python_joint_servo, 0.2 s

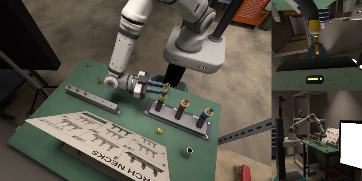R joints 30 51 103 53 107 20, 482 -50 170, -16 99 1, -99 -16 0, 20. Torso joints 515. Base. Camera 795 -57 609, -50 -19 -84, -38 93 1
arm.servo_j([0.532, 0.899, 1.793, 0.931, 1.863, 0.356])
arm.gripper.move(0.020)
torso.move(0.515)
base.move(0.000, 0.000, 0.000)

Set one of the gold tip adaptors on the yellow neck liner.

arm.servo_j([0.532, 0.909, 1.790, 0.930, 1.858, 0.349])
arm.gripper.move(0.000)
